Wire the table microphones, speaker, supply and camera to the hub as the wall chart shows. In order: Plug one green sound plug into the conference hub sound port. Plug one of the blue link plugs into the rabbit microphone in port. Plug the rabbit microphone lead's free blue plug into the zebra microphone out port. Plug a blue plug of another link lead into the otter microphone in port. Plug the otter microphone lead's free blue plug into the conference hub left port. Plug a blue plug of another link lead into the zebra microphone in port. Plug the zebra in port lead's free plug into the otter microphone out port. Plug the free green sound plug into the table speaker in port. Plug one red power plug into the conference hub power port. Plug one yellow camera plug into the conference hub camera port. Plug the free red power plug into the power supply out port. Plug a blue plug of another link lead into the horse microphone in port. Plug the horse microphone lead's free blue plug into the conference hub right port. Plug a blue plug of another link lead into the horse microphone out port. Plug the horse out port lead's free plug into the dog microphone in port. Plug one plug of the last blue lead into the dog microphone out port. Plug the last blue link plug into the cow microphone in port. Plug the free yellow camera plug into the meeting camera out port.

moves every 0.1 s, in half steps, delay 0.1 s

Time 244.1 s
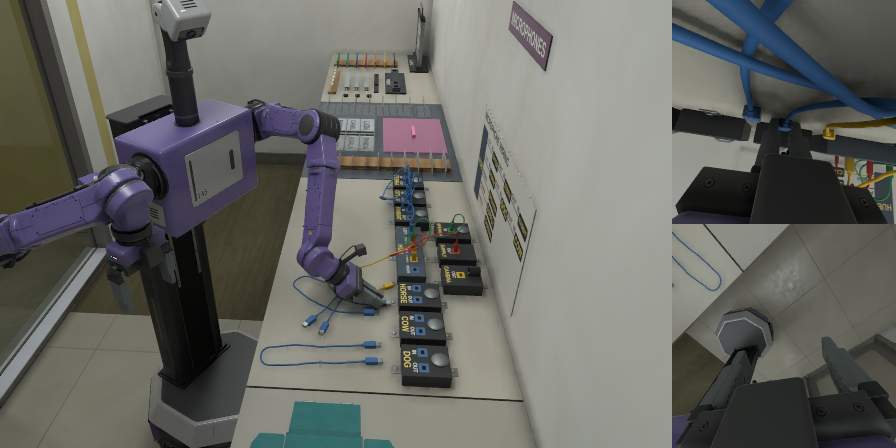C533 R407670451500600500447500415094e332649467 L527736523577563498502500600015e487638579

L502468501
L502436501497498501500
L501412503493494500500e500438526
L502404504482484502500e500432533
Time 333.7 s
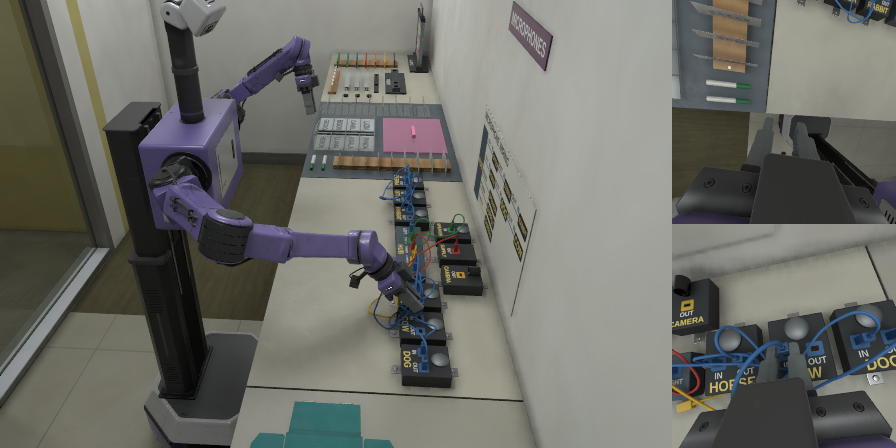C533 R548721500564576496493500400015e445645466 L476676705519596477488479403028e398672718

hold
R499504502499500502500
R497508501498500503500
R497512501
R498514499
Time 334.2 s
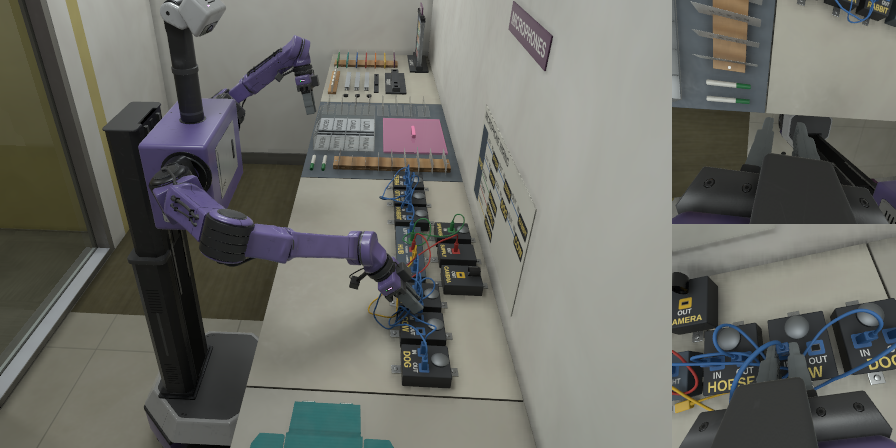C533 R547722501563577495493499400015e445645466 L476676705519596477488479403028e398672718

R500516500
R500514500
R500510500
hold
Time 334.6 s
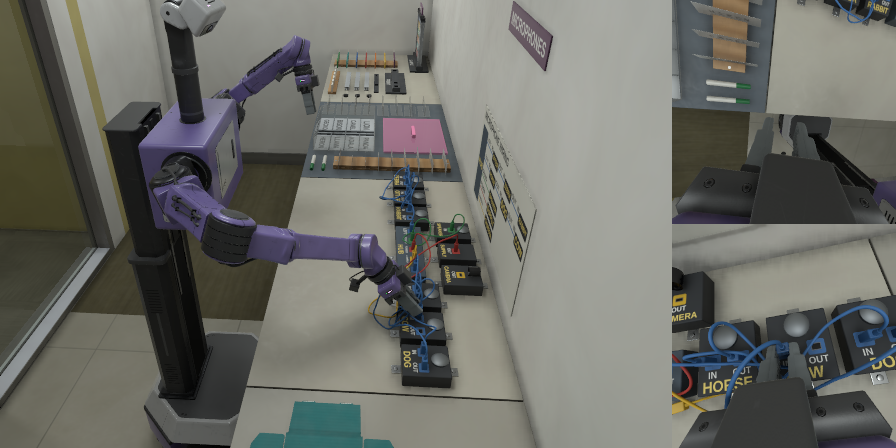C533 R547724500563577495493499400015e446646466 L476676705519596477488479403028e398672718

hold
hold
R497516501
R497530501
R494540501
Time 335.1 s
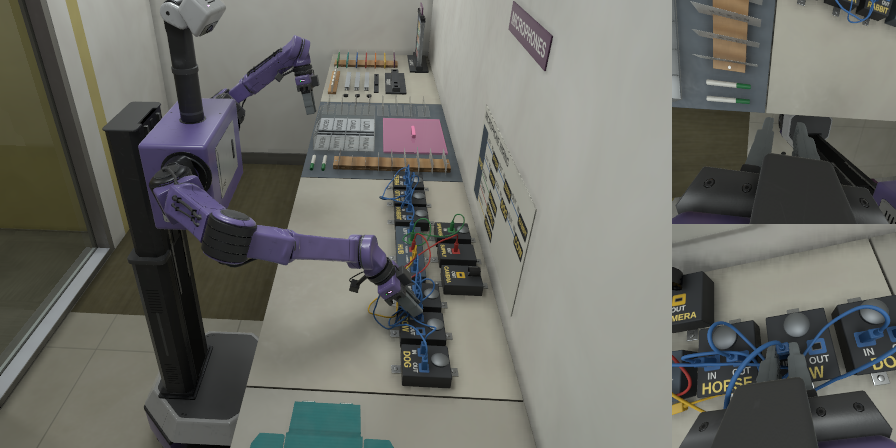C533 R547724500564577495493499400015e446646466 L476676705519596477488479403028e398672718

R494548501
R493544500501500506500
R493546500
hold
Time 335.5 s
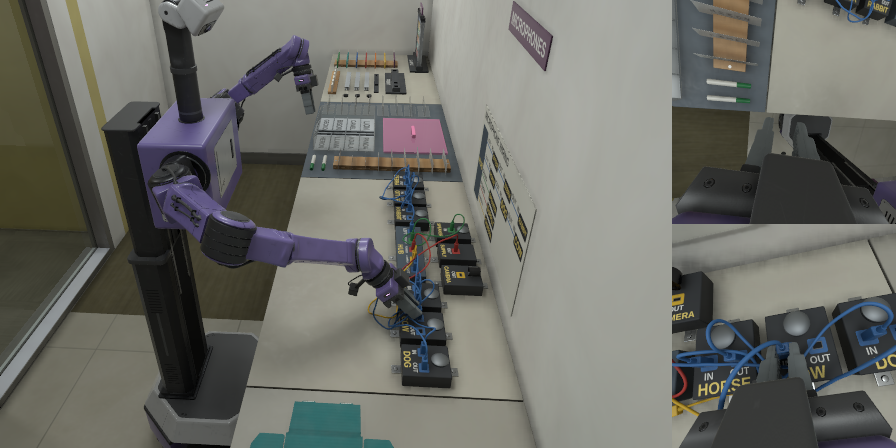C533 R547726501567574494492499400015e446648466 L476676706519595477488479403028e398672718

R493542500
R496532499e505506503
R498520499e505504503
R500510500
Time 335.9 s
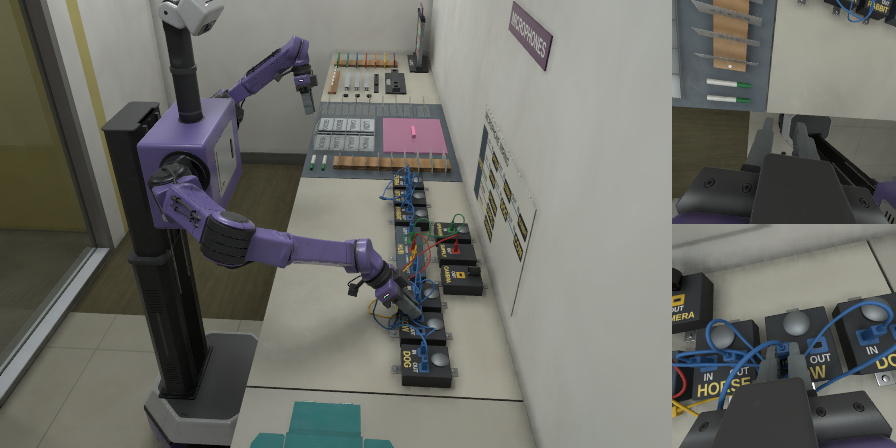C533 R547726501567574494492499400015e446648466 L476676706519595477488479403028e398672718

R500504500
R500502500
hold
hold
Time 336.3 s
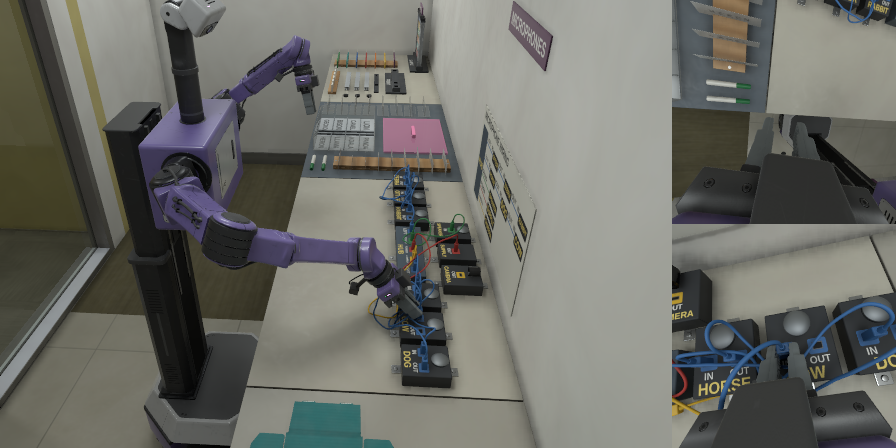C533 R547726501564577495493499400015e446647466 L476676705519596477488479403028e398672718

hold
R499510502
R497518501
R496528499
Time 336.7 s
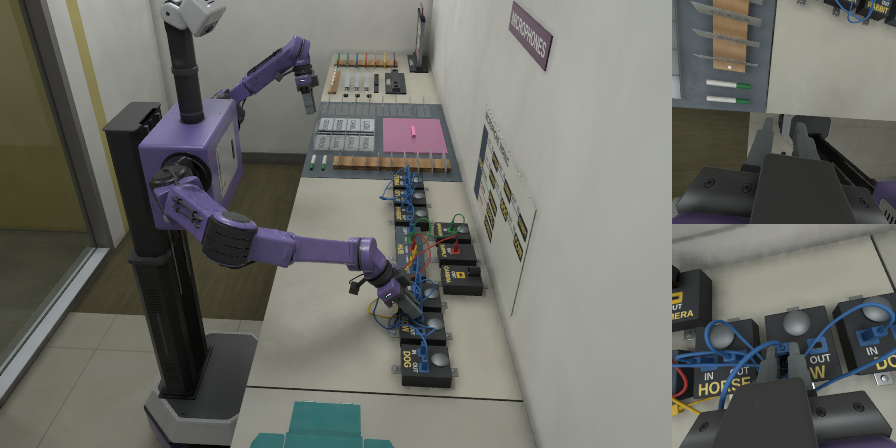C533 R547726501564576495493499400015e446647466 L476676705519595477488479403028e398672718

R493538500
R493542500
R493546500
hold
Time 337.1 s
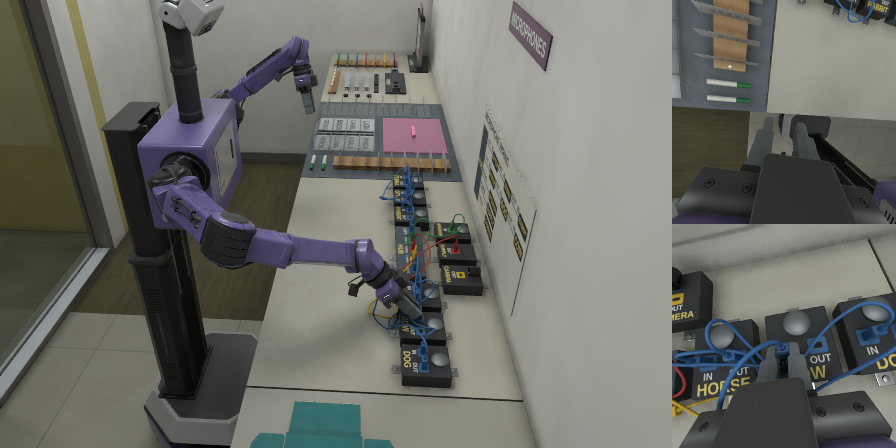C533 R547726501566574494493499400015e446648466 L476676706519595477488479403028e398672718

hold
R496532499
R498520499
R500510500
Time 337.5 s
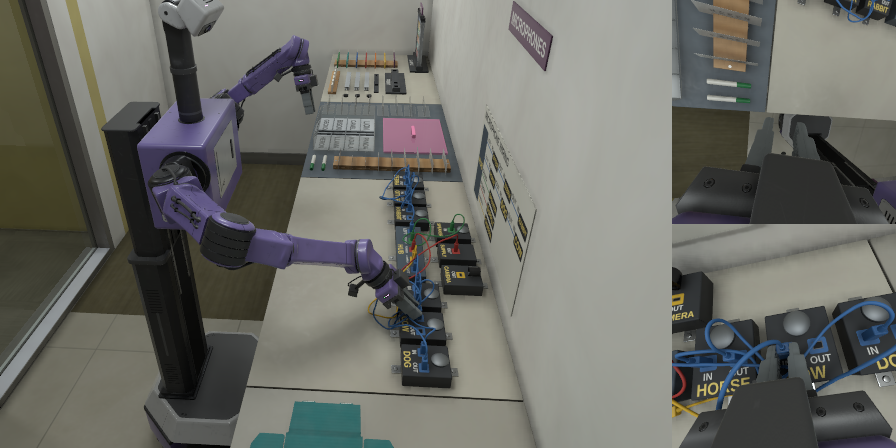C533 R547726501566575494493499400015e446648466 L476676705519595477488479403028e398672718

R500500500
R500496500
hold
hold
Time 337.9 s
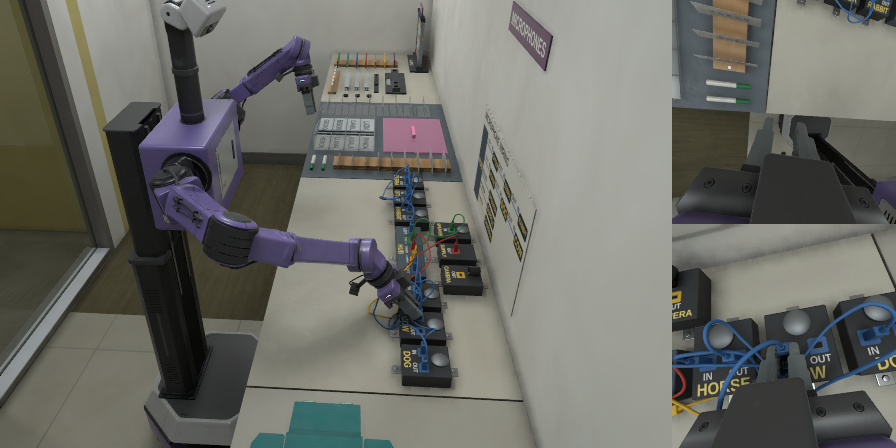C533 R547726501563577495493499400015e446647467 L476676705519596477488479403028e398672718

hold
R497504501
R497514501
R494524501
R493532500
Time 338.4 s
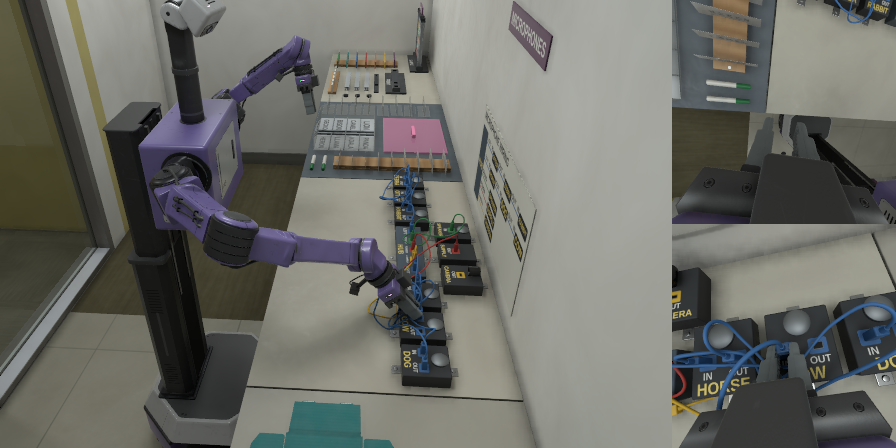C533 R547726501564577495493499400015e447647467 L476676705519596477488479403028e398672718

R493538500
R493542500
hold
R493540500
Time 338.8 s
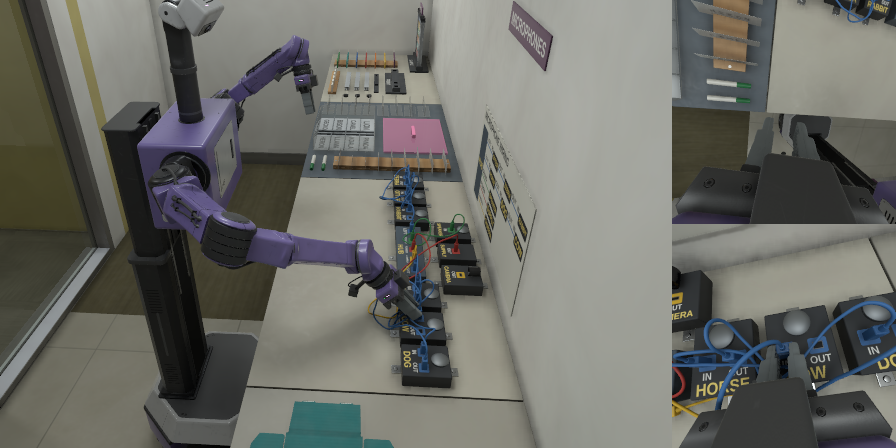C533 R547727501566575494493499400015e446648467 L476676706519595477488479403028e398672718

R496528499
R497516501
R498506499
R500498500
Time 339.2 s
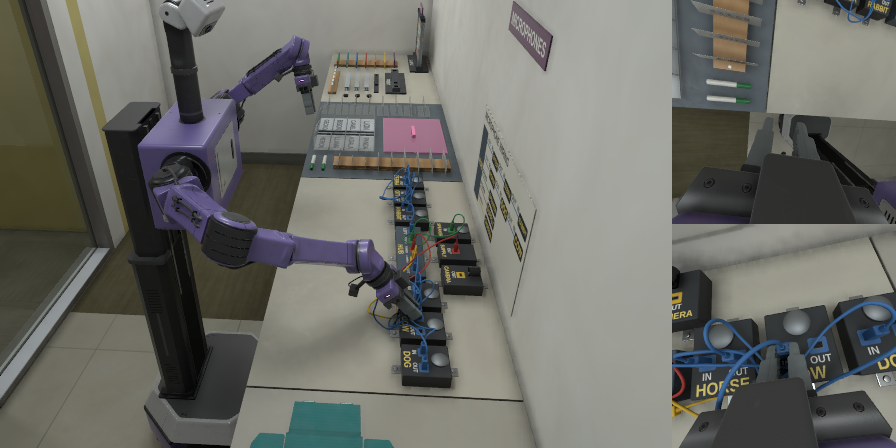C533 R547727501565576494493499400015e446647467 L476676705519595477488479403028e398672718

R500496500
hold
hold
hold
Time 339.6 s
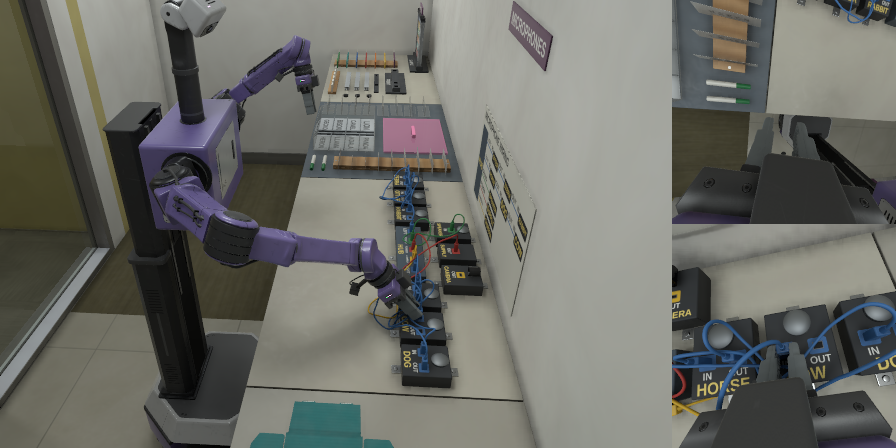C533 R547727501563577495493499400015e447647467 L476676705519596477488479403028e398672718

R500496500500500500513
hold
hold
hold
R496496499
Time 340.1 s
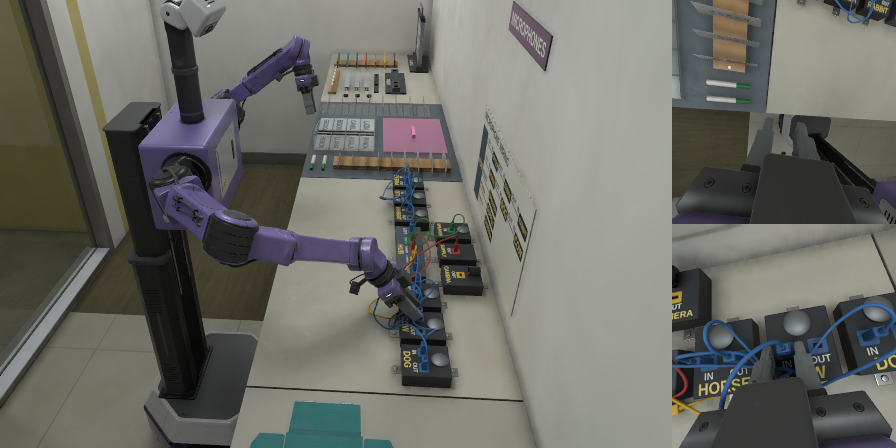C533 R547726501563577495493499400028e447646467 L476676705519596477488479403028e398672718

R487486501
R470468502
R449448505e450492470
R430440509502504508500e441490466
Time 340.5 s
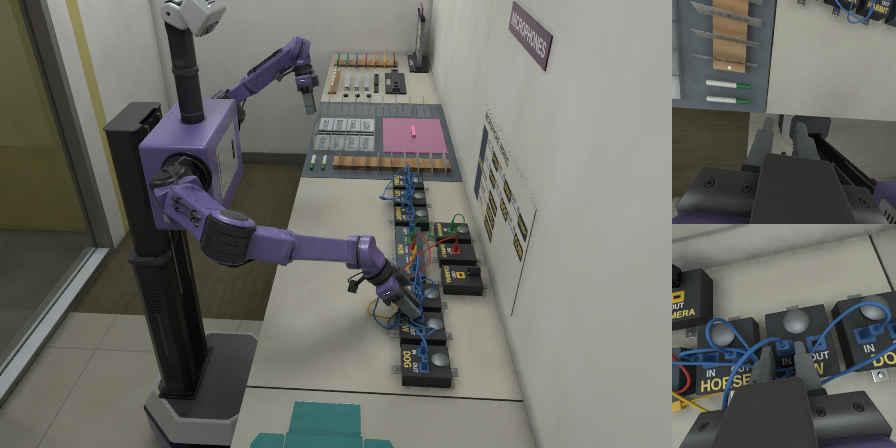C533 R545723501563577495493499400028e443645464 L476676705519596477488479403028e398672718

R416442515507508519500
R419460521511516534500
R432482527518522550500
R448502533519528563522
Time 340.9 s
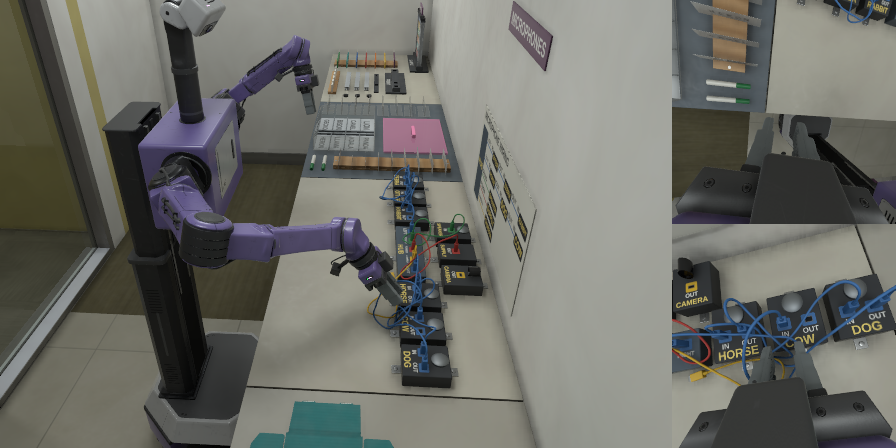C533 R532714503554584495487502401028e436642461 L476676705519596477488479403028e398672718

R457516536519532570500
R463532538517532569500
R468550534513530561500e575498554
R475560524509524549500
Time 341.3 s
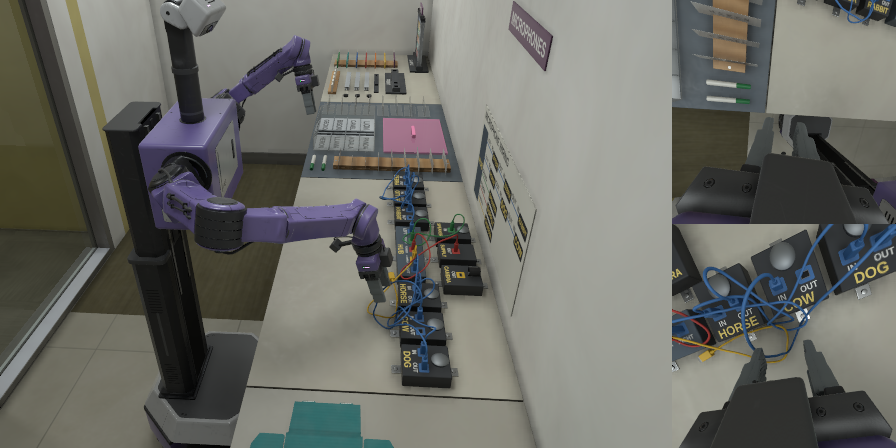C533 R525717509519598498469504405050e447638469 L476676705519596477488479403028e398672718

R483558515505516532500
R492542509502510518500
hold
hold
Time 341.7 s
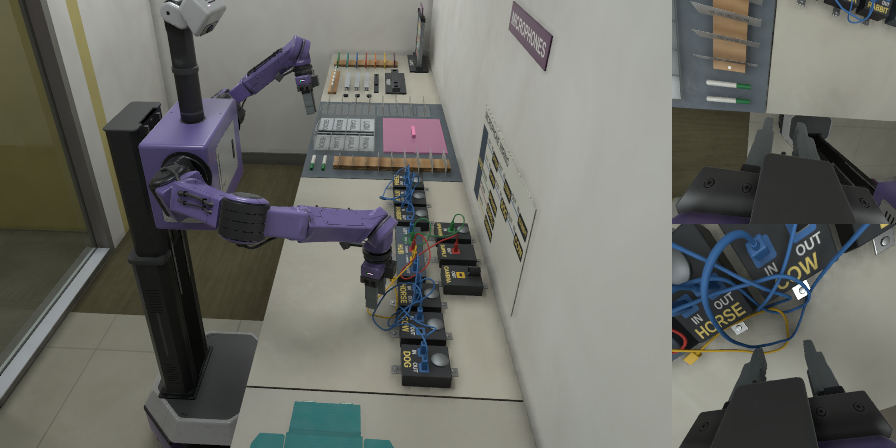C533 R522726511500600500459500409050e454640474 L476676705519596477488479403028e398672718

hold
hold
hold
R500486500500498500500
R500470500500492500500
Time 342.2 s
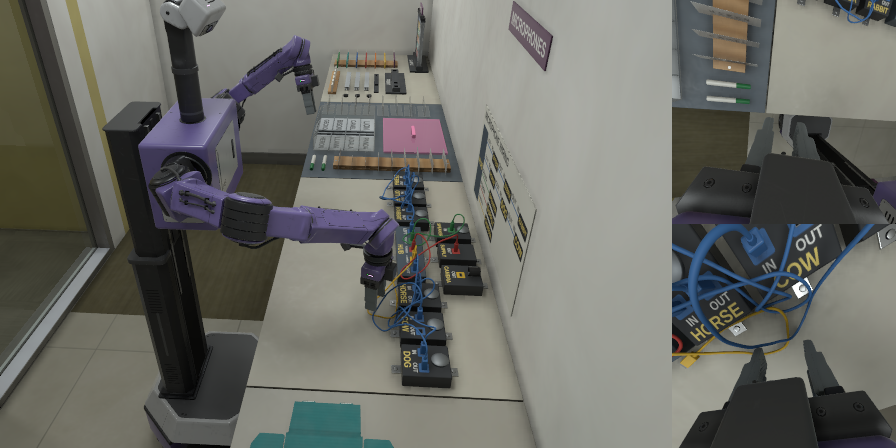C533 R522727511499600500459500409050e454640474 L476676705519596477488479403028e398672718

R498454503500478500500
R496448507500462500500
R495458511500442500500e490494493
R494476513500424500500e494506494
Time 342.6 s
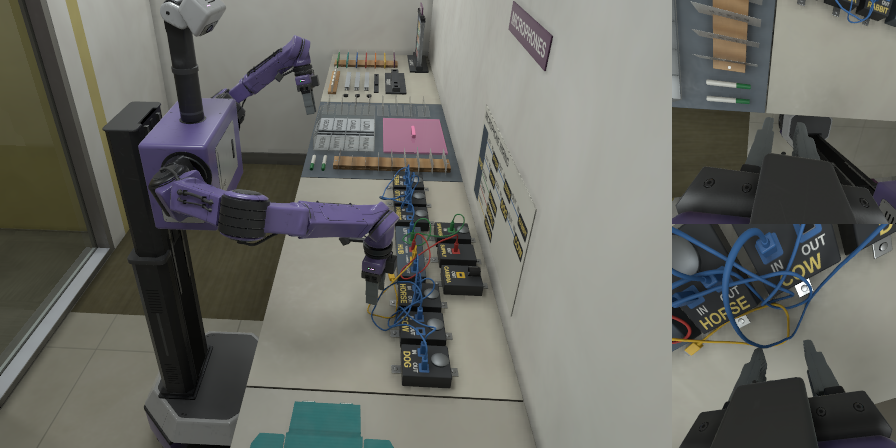C533 R521719512500600500472500404050e452637473 L476676705519596477488479403028e398672718

R496490514500414500500e497516493
R495494516500408500500e499516494
R495496516500408500500e501516496
R495496516500406500500
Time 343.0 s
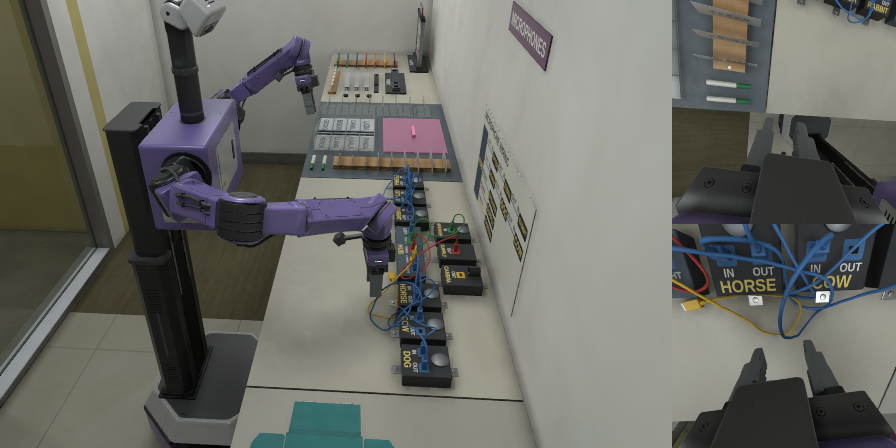C533 R521717515500600500520500402050e452640472 L476676705519596477488479403028e398672718

R495496516500406500500
R495496516500406500500
R495498516500408500500e501514498
R495504516500408500500e501522496
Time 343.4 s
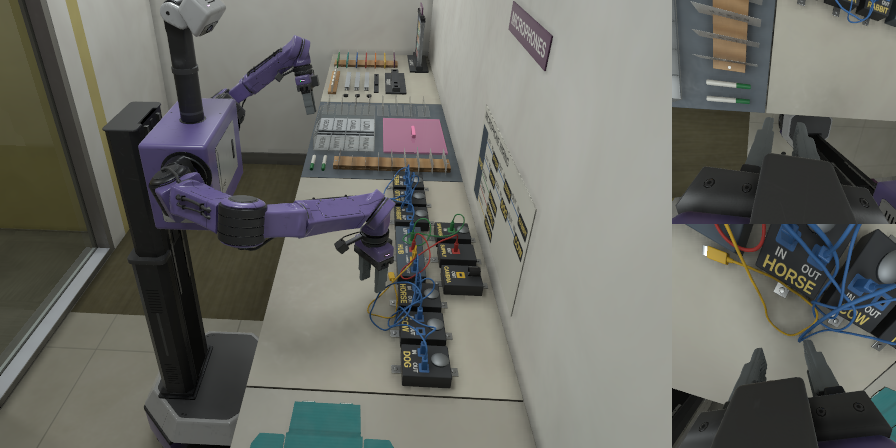C533 R520716517500600500568500427050e452642472 L476676705519596477488479403028e398672718

R495526516500416500500
R494550513500426500500
R496560509500446500500
R498554506500466500500
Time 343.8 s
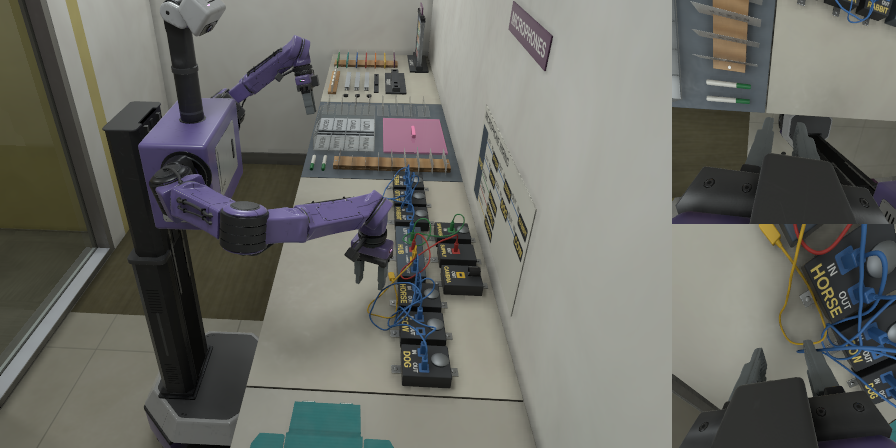C533 R519721520500600500594500466050e453646472 L476676705519596477488479403028e398672717

R501534503
R499516502501494498500
hold
hold
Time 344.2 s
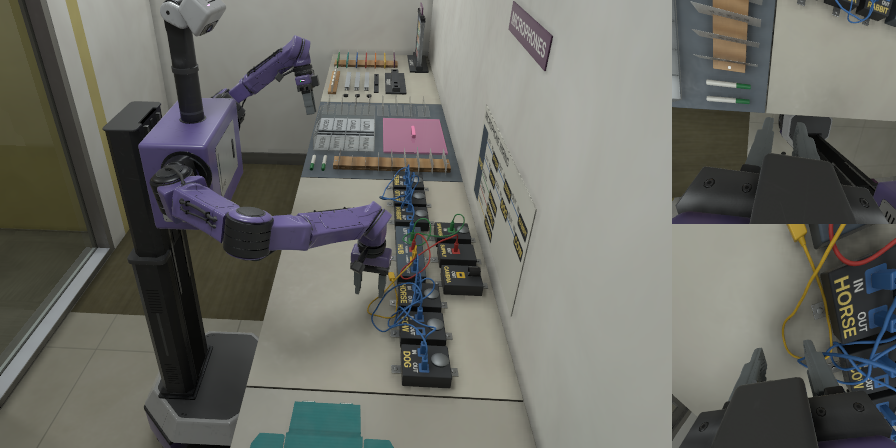C533 R519727520500600500597500476050e454648472 L476676705519596477488479403028e398672717

R500500500500500500500
hold
R501514498500500500467
R502536497500502500500
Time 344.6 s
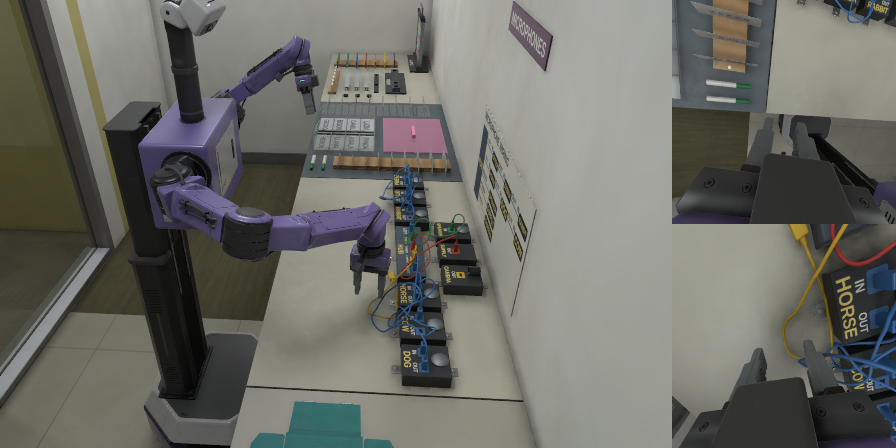C533 R519727520500600500597500476050e454648472 L476676705519596477488479403028e398672718

R501554496500504500500
R499560497e507530504
R501552498
R500538500
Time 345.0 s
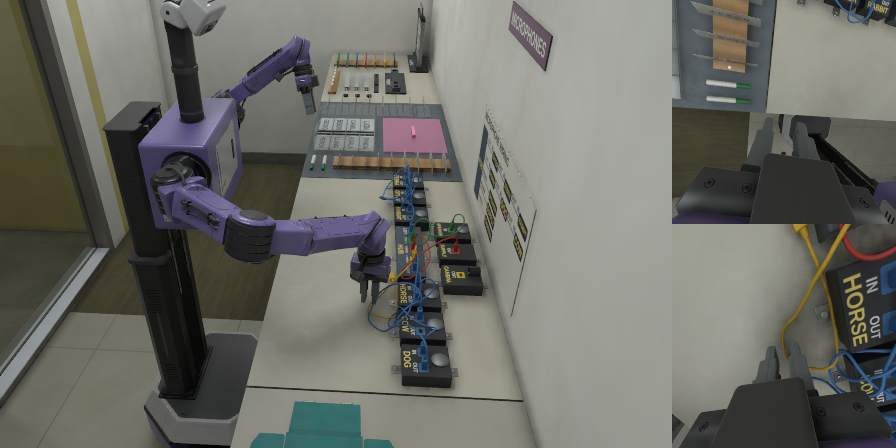C533 R519735520500600500597500474017e455652473 L476676705519596477488479403028e398672718

R500524500500500500500
hold
hold
hold
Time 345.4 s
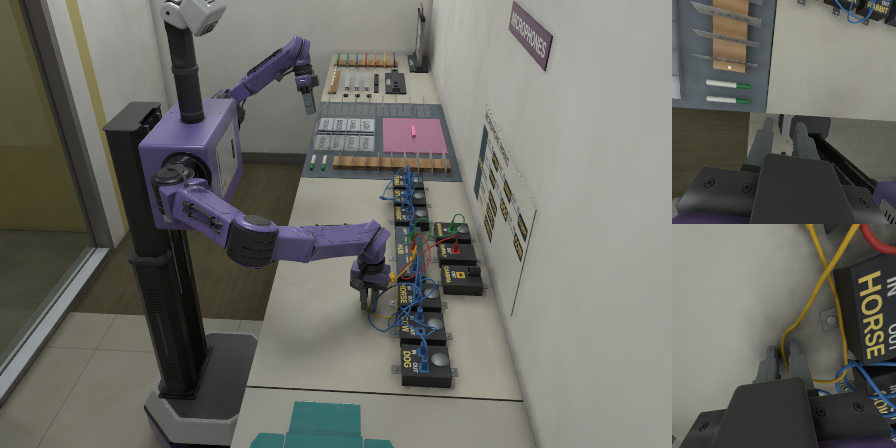C533 R519739520500600500597500474017e456654474 L476676705519596477488479403028e398672718

R500502500500500500483
hold
hold
hold
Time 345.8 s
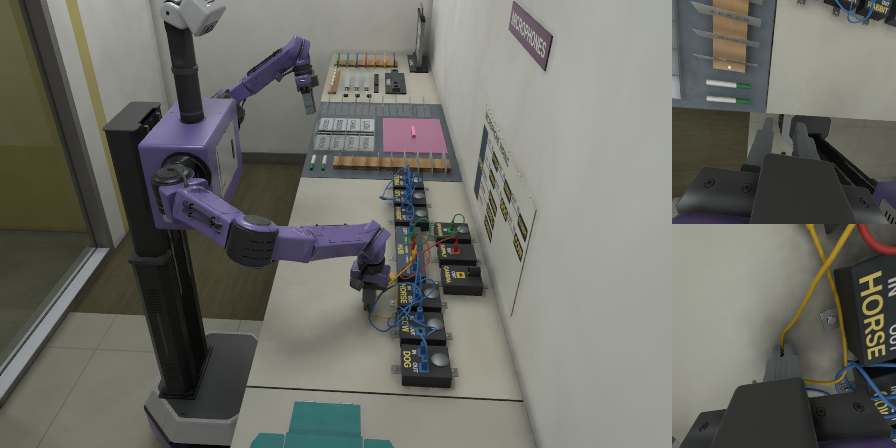C533 R519739520500600500597500474003e456654474 L476676705519596477488479403028e398672718

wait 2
R497500505
R493498510
R484496521
R477492531
R469488544
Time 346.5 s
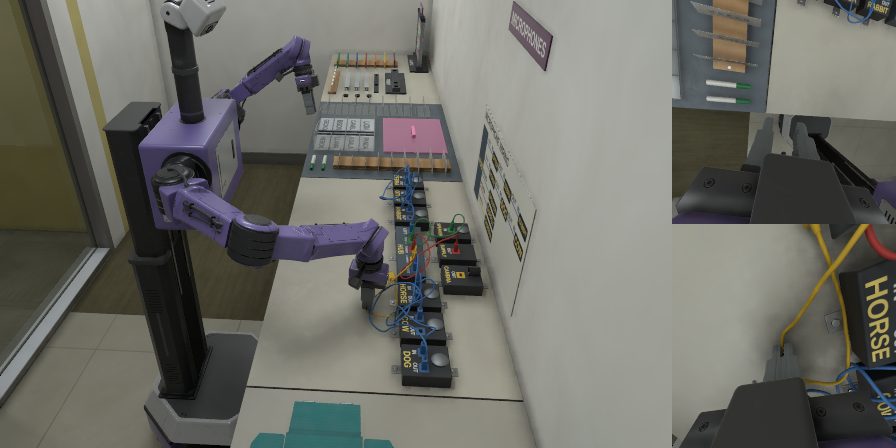C533 R517739523500600500597500474003e456653474 L476676705519596477488479403028e398672718

R463486557
R457486570
R453486582e517488518
R452486595e526494529
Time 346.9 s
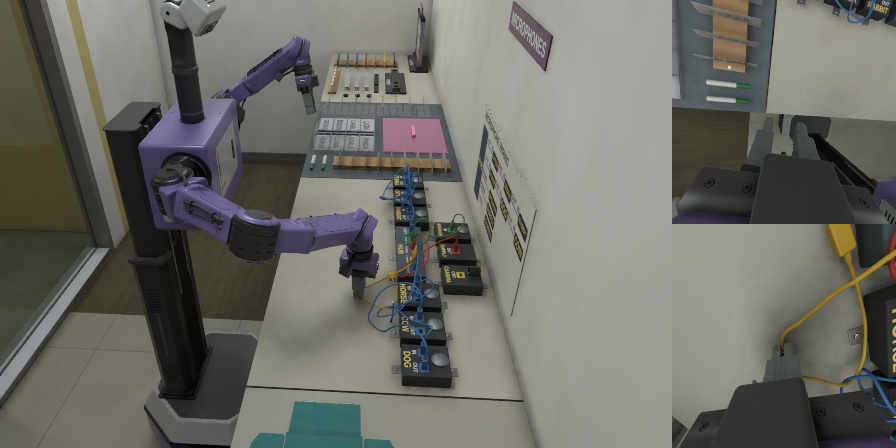C533 R510737533500600500597500474003e457651476 L476676705519596477488479403028e398672718

R454484606
R460486612
R469488616
R480492618502500501500e549494575
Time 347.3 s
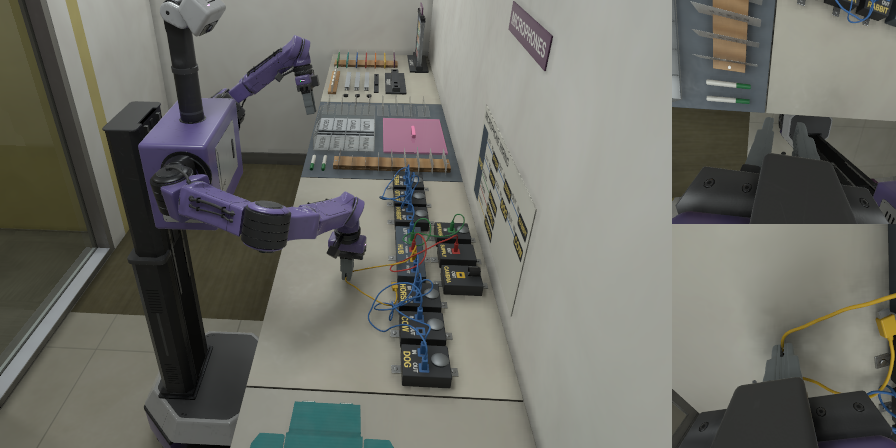C533 R504734551500600500597500474003e464648484 L476676705519596477488479403028e398672718

R490494620e549502585
R500496617e546508590
R504494610e541506591
R507496598e531506580
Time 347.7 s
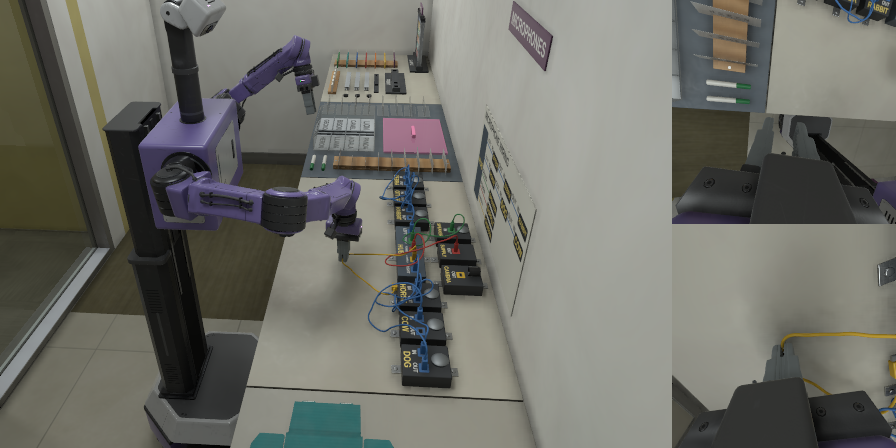C533 R503733570499600500597501474003e472649498 L476676705519596477488479403028e398672718

R511496586e524504573
R513498571e519508565
R512498558e514508555
R510498543
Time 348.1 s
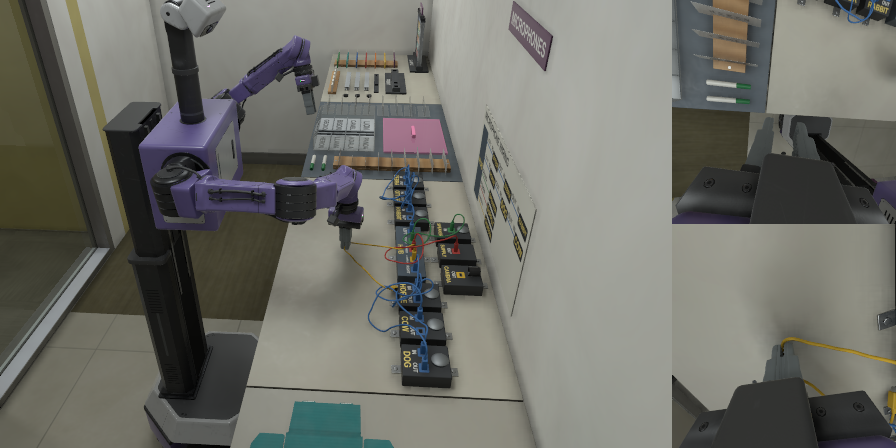C533 R505733583500600500597500474003e475650510 L476676705519596477488479403028e398672718

R505500529
R503500517
hold
hold
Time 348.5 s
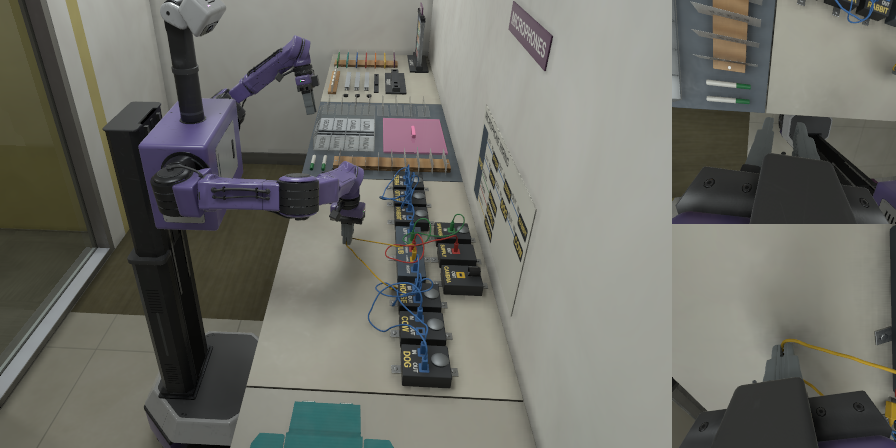C533 R506733587500600500597500474003e476650514 L476676705519596477488479403028e398672718

hold
hold
hold
hold
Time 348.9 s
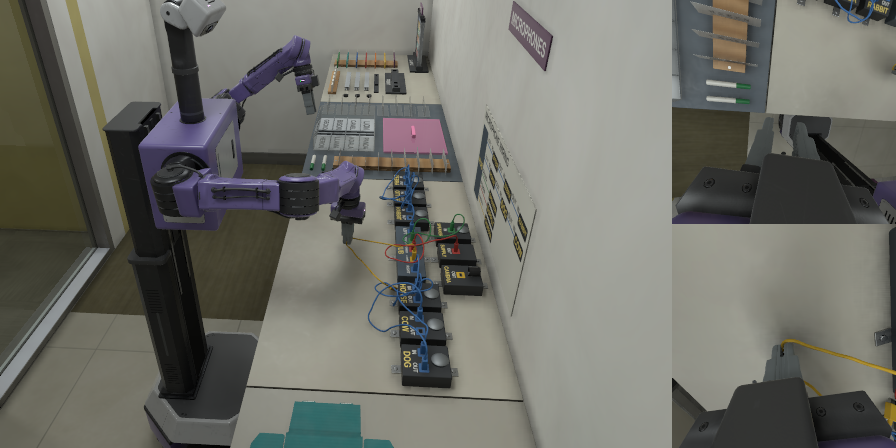C533 R506733587500600500597500474003e476650514 L476676705519596477488479403028e398672718

R499502497500492500500
R499506494500484500500
R500514493500470500500
R499522490500456500500
R500526488500446500500e498534489
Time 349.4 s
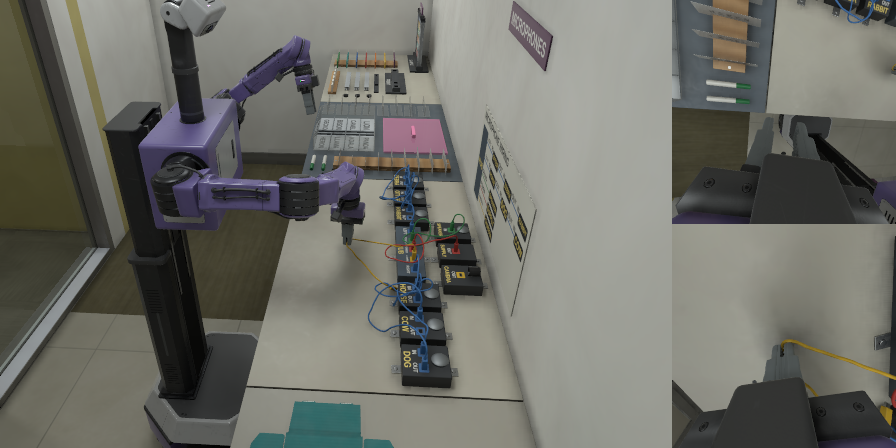C533 R506734587500600500599500484003e476652513 L476676705519596477488479403028e398672718

R502528487502444501500
R500524488502452501500
R501518491500466500514
R499510494500480500500
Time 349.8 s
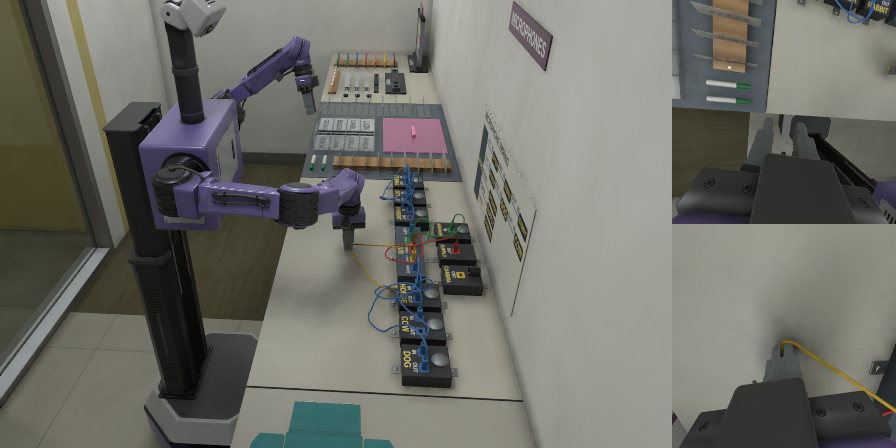C533 R507738585500600500599500513003e476656511 L476676705519596477488479403028e398672718

hold
hold
R499500497500498500500
R503500492500496500500
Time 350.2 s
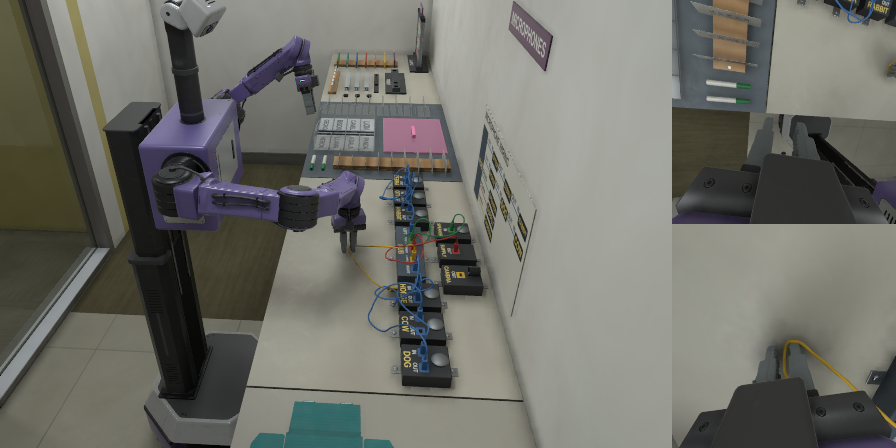C533 R507739585500600500598500519017e476657511 L476676705519596477488479403028e398672718

R505500484500492500500
R512500467500484500500
R516500451500478500500
R522500438500476500500e488508456
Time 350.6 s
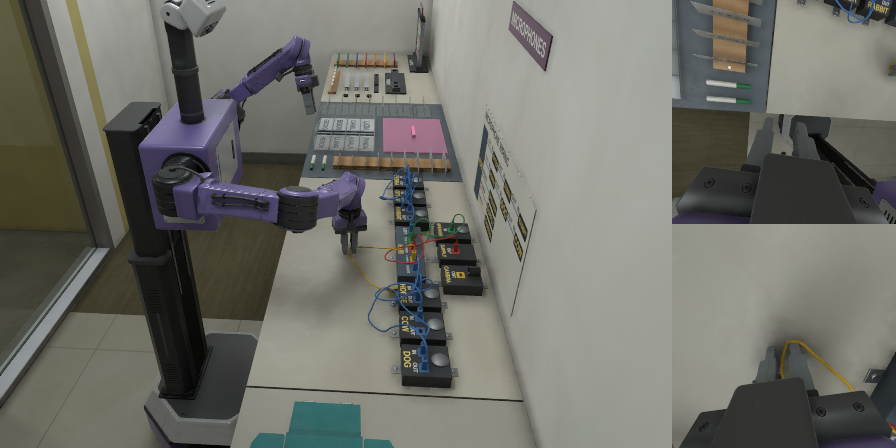C533 R508739581500600500597500524017e475657508 L476676705519596477488479403028e398672718

R525500433500476500500e484508449
R527500429500482500500e485510454
R530502429500488500500
R530500429500492500500
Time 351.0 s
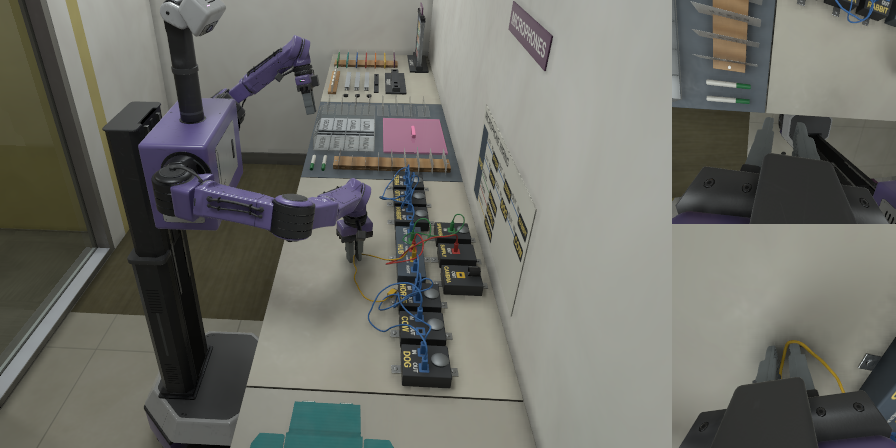C533 R512739570500600500593500536017e472658500 L476676705519596477488479403028e398672718

R532500430
R529500433
R527500437498502499500e485504469
R521500449
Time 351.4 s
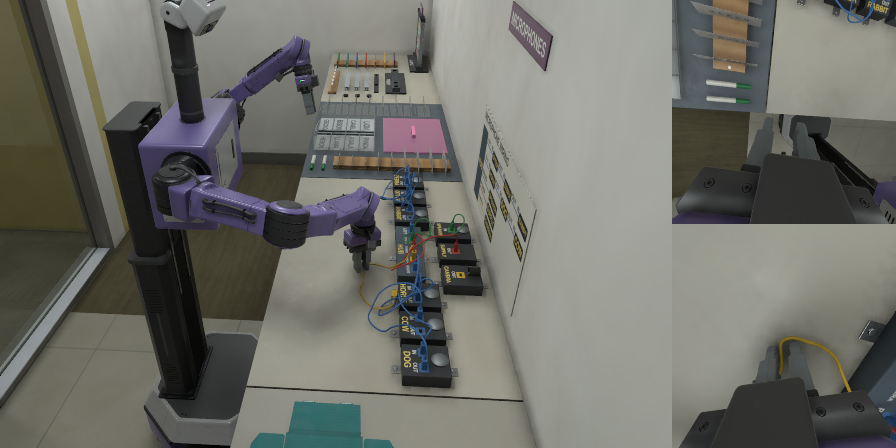C533 R517739559500600500592500539017e470658494 L476676705519596477488479403028e398672718

R514500464500502500483
R508500481
hold
hold
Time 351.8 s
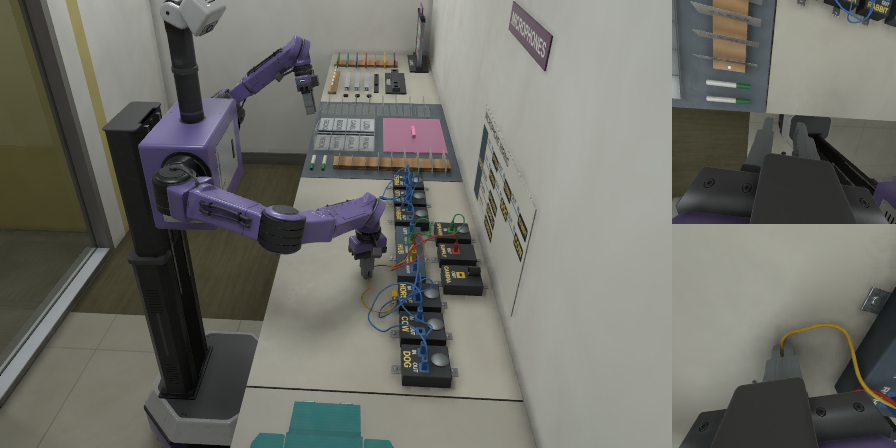C533 R519739553500600500593500538003e468658491 L476676705519596477488479403028e398672718

R501500498
hold
hold
R500500500500500500523
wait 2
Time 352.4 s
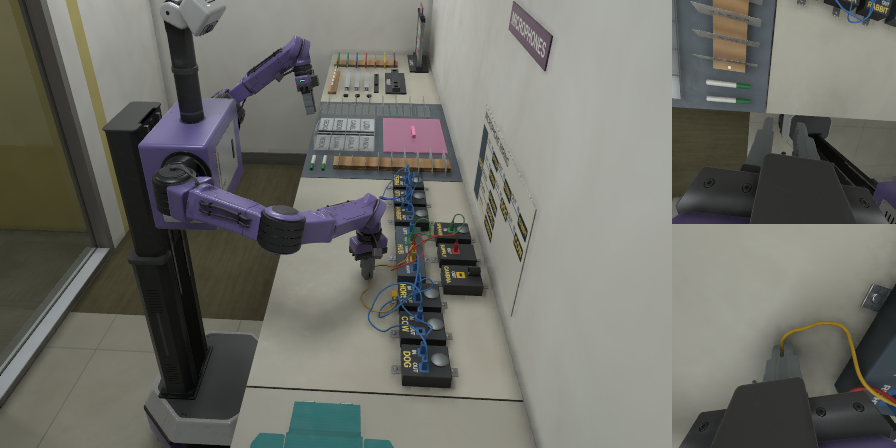C533 R519739553500600500593500538026e468658491 L476676705519596477488479403028e398672718

hold
R500494500
R500482500
R498462492500504500500
R496444476500512500500
